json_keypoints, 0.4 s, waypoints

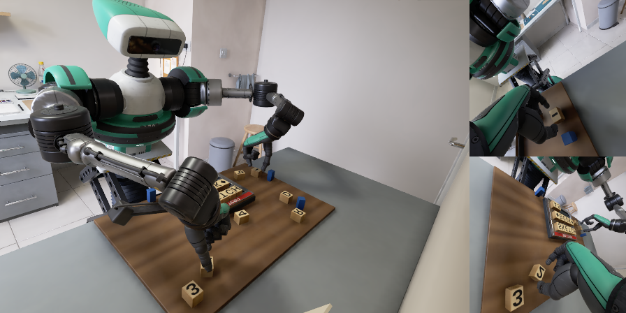R 637 -159 53, 22 15 -96, -76 65 -7, 23, tips 15 20 124, 15 73 126, 6 43 74, -10 40 66, -22 39 59. L 441 224 52, 8 1 -100, 99 11 8, 23, tips 15 -21 124, 15 -73 125, 7 -44 74, -10 -40 66, -21 -39 59. Base. Camera 910 -423 429, -60 68 -41, 71 69 10
{"right": {"points": [610.9, -177.0, 168.5, 653.4, -172.9, 54.3, 620.8, -144.9, 51.3], "thumb": [15.1, 20.1, 124.4], "index": [15.1, 73.1, 125.6], "middle": [6.5, 43.2, 74.3], "ring": [-10.0, 40.4, 65.8], "little": [-21.6, 38.7, 59.4]}, "left": {"points": [430.7, 222.9, 171.8, 461.8, 226.8, 54.1, 419.7, 222.1, 50.5], "thumb": [14.9, -20.9, 124.0], "index": [14.6, -73.0, 125.1], "middle": [6.5, -43.7, 73.9], "ring": [-9.6, -40.3, 66.2], "little": [-20.9, -39.1, 59.2]}, "base": [0.0, 0.0, 0.000]}

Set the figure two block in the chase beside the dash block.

{"right": {"points": [610.8, -177.1, 168.7, 653.3, -172.8, 54.5, 620.8, -145.0, 51.5], "thumb": [15.0, 20.1, 124.4], "index": [15.0, 72.9, 125.6], "middle": [6.4, 43.5, 73.8], "little": [-21.1, 39.2, 59.2]}, "left": {"points": [431.4, 222.0, 156.0, 459.5, 226.5, 37.9, 422.2, 221.8, 34.9], "thumb": [14.9, -24.9, 124.0], "index": [14.6, -69.0, 125.1], "middle": [6.5, -43.9, 73.6], "little": [-20.7, -39.1, 59.4]}, "base": [-0.1, 0.0, 0.000]}
